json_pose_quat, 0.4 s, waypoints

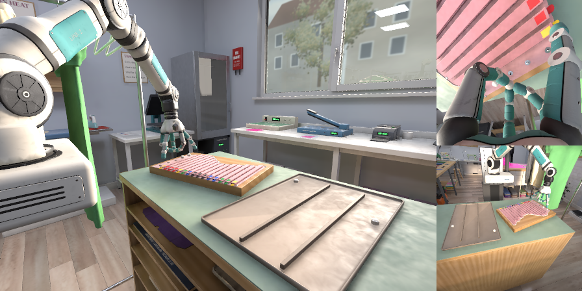R 562 360 73, 2 -7 -100, -27 96 -7, 12, tips 0 -13 132, 97 -32 141, 9 12 132, -8 12 132, -97 -32 141. Base. Camera 108 -492 299, 62 75 -21, 77 -64 -2
{"arm": {"position": [0.562, 0.360, 0.073], "rotation": [0.005, -0.136, 0.990, -0.037], "gripper": 0.012, "thumb": [0.000, -0.013, 0.132], "index": [0.097, -0.032, 0.141], "middle": [0.009, 0.012, 0.132], "ring": [-0.008, 0.012, 0.132], "little": [-0.097, -0.032, 0.141]}, "base": [0.000, 0.000, 0.000]}

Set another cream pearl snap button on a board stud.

{"arm": {"position": [0.561, 0.360, 0.043], "gripper": 0.010, "thumb": [0.000, -0.012, 0.131], "index": [0.103, -0.033, 0.137], "middle": [0.008, 0.011, 0.131], "ring": [-0.008, 0.011, 0.132], "little": [-0.103, -0.033, 0.137]}}
